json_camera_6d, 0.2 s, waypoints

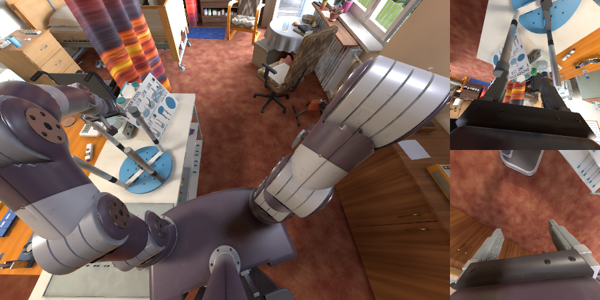R 331 8 612, 0 51 86, -74 -58 34, 94. L -456 -138 615, -27 0 96, -90 36 -25, 65. Base. Camera 926, 0 -50 -87
{"right": {"position": [0.331, 0.008, 0.612], "rotation": [-0.669, 0.639, -0.379, -0.743, -0.576, 0.341], "gripper": 0.094}, "left": {"position": [-0.456, -0.138, 0.615], "rotation": [0.347, 0.933, 0.099, -0.899, 0.361, -0.248], "gripper": 0.065}, "base": [0.000, 0.000, 0.000]}

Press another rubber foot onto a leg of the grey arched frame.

{"right": {"position": [0.331, 0.008, 0.612], "rotation": [-0.669, 0.640, -0.379, -0.744, -0.575, 0.341], "gripper": 0.094}, "left": {"position": [-0.487, -0.042, 0.568], "rotation": [0.443, 0.891, 0.095, -0.827, 0.448, -0.339], "gripper": 0.065}, "base": [0.000, 0.000, 0.000]}
